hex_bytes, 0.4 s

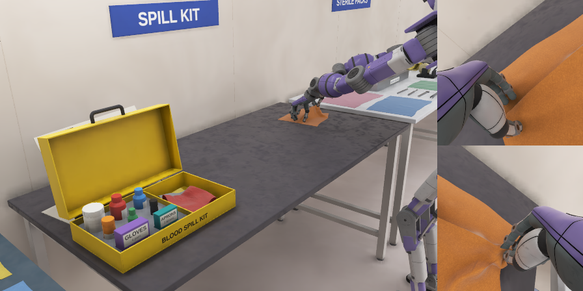R 525 600 2222, -2 100 1, -76 -2 65, 0, tips 16 46 121, 25 57 125, 6 50 122, -10 43 56. L 403 634 2079, -1 100 1, 76 2 -65, 36, tips 14 -21 124, 24 -72 125, 6 -71 125, -10 -40 66. Base. Camera 649, -1 35 94, 100 4 0

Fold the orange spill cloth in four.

800800800800800800FFF800800800800800800800800800800800800800800800800800800FFF81470F7B97F08967E38008927D68007FA7B6800800800
